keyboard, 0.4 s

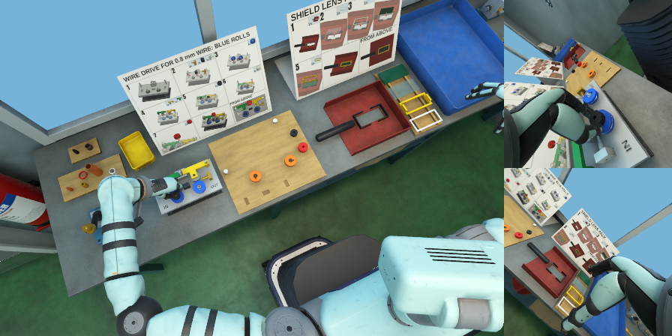R 541 619 334, 0 100 0, -42 0 91, 81, tips 13 -10 103, 18 89 104, 3 89 105. L -230 865 200, 1 100 1, -86 1 -50, 8, tips 17 -25 104, 13 -52 104, 5 -38 53. Base. Camera 966, 0 95 31, 100 0 0

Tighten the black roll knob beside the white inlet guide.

R> d1 L> a2 x1 thumb 4 30 13 index -6 -30 15
